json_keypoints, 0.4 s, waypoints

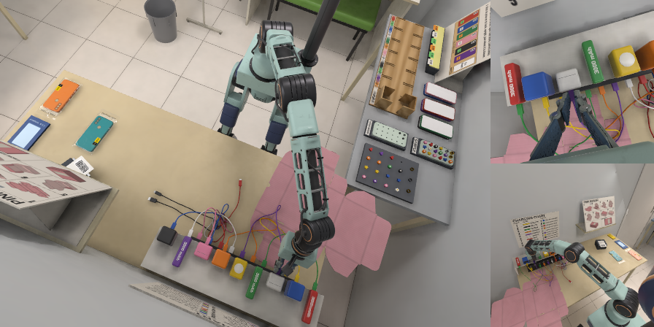R 720 293 144, 34 -2 -94, -3 -100 1, 11. Base. Camera 819 102 1105, -38 -4 -92, -34 93 10
{"arm": {"points": [680.1, 295.4, 257.2, 720.9, 308.5, 144.1, 719.9, 277.3, 144.4]}, "base": [0.0, 0.0, 0.000]}

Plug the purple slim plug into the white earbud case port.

{"arm": {"points": [680.0, 295.5, 257.2, 721.0, 313.7, 144.0, 719.7, 272.2, 144.4]}, "base": [-0.1, -0.1, 0.000]}
